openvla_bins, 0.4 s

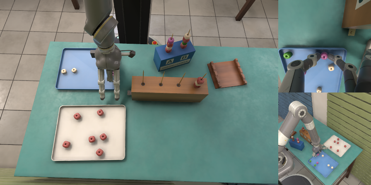R -119 -89 769, -1 41 91, -3 91 -41, 21, tips 0 -24 176, 30 125 157, 0 20 178, -30 125 157. Base. Camera 1512, 1 -37 -93

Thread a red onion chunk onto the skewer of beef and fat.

129 123 116 128 128 128 4 128 132 126 128 120 135 128 119 124 128 121 134 128 128 128
